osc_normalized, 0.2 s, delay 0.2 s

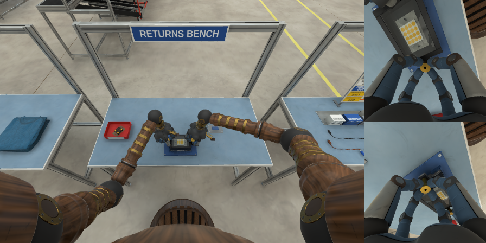R 592 -80 84, 0 17 -98, -17 97 17, 21, tips 0 -20 177, 20 0 178, 1 21 178, -20 0 177. L 591 100 85, 0 -17 -99, -94 -33 6, 22, tips 0 21 176, 20 0 176, 0 -21 177, -20 1 176. Base. Camera 109 0 1025, 56 0 -83, -1 -100 0

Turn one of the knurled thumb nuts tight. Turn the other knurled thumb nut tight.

[-0.001, 0.000, 0.001, 0.000, 0.115, -0.614, 0.94, 0.000, 0.000, 0.000, 0.000, 0.000, 0.000, -0.005, -0.003, -0.006, 0.000, 0.000, 0.000, 0.000, 0.000, 0.000, -0.008, -0.099, -0.632, 0.93, 0.000, 0.000, 0.000, 0.000, 0.000, 0.000, 0.000, 0.000, 0.000, -0.001, -0.007, -0.001, 0.000, 0.000, 0.000]
